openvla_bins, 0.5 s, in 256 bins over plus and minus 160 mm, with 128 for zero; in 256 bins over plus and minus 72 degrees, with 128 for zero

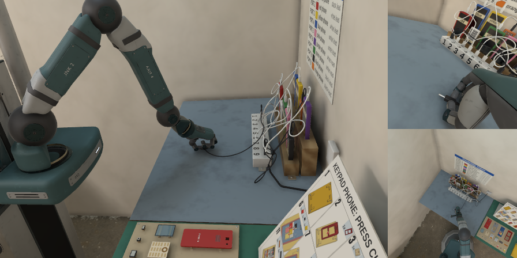R 39 78 1157, 6 73 68, 98 -17 9, 0, tips 18 37 106, 18 58 107, 7 43 69. Base. Camera 606, -11 -88 -46

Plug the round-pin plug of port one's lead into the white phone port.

125 105 116 128 128 128 0 128 129 127 129 127 128 128 128 125 128 128 128
